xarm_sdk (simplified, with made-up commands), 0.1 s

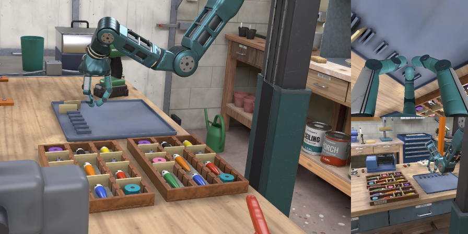R 536 64 72, -1 7 -100, -54 84 6, 12, tips 0 -15 151, 12 7 150, -12 7 150. Base. Camera 538 1486 490, -18 -94 -30, -98 16 8
arm.set_servo_cartesian([536.3, 64.2, 72.4, 176.3, 1.5, -147.0])
arm.set_gripper_position(68)
arm.move_thumb(0.0, -15.4, 150.6)
arm.move_index(12.0, 6.9, 150.0)
arm.move_middle(-11.7, 6.7, 150.0)
base.move(0.0, 0.0, 0.0)

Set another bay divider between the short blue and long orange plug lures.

arm.set_servo_cartesian([567.9, 7.1, 72.9, 178.1, 0.9, -152.4])
arm.set_gripper_position(0)
arm.move_thumb(0.0, -12.0, 149.3)
arm.move_index(7.6, 4.2, 147.8)
arm.move_middle(-7.3, 4.0, 147.7)
